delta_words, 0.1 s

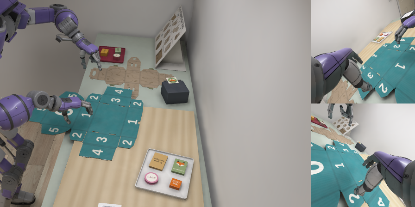R -237 934 1165, 29 94 19, 78 -35 52, 79, tips 15 0 124, 21 94 125, 4 94 125, -12 95 122. L -219 847 1438, 22 97 -13, -86 26 44, 52, tips 15 -1 124, 15 -93 126, 6 -43 74, -10 -40 66. Base. Camera 1038, 6 58 81, 99 -10 0

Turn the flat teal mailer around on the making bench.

R left 5 down 14 tipaway 0 open 1t500499500i500500500m500500500r500500500 L down 52 near 23 tipnear 1 cw 5 tipright 3 open 2t500502500i500499500m500500500r500500500 B500500500
